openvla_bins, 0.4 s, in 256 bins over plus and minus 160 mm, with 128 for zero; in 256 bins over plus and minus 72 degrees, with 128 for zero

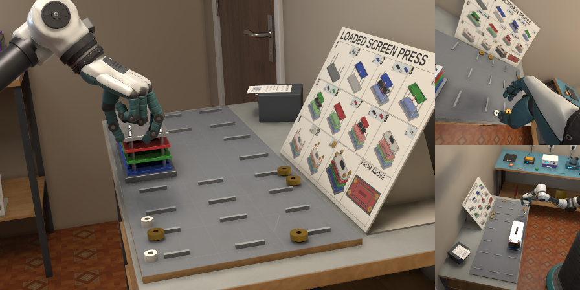R -140 -19 1047, 7 94 32, 99 -3 -12, 33, tips 15 23 125, 24 71 126, 6 70 126, -10 40 66, -21 39 60. Base. Camera 1327, -7 -95 -32

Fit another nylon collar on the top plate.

139 183 118 128 128 128 87 128 128 128 128 128 128 128 128 128 128 128 128 128 128 128 128 128 128
